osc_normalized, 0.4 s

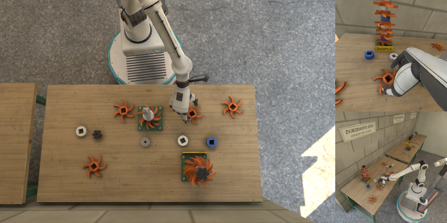R 615 254 62, 22 38 -90, 86 -51 0, 49, tips 21 18 177, 21 115 178, 9 62 105, -14 57 94, -31 55 84. Base. Camera 800 103 1214, -17 2 -98, 11 99 0

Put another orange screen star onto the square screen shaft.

[0.007, -0.009, -0.001, 0.000, 0.000, 0.000, 0.27, 0.000, 0.000, 0.000, 0.000, 0.000, 0.000, 0.000, 0.000, 0.000, 0.000, 0.000, 0.000, 0.000, 0.000, 0.000, 0.000, 0.000, 0.000]
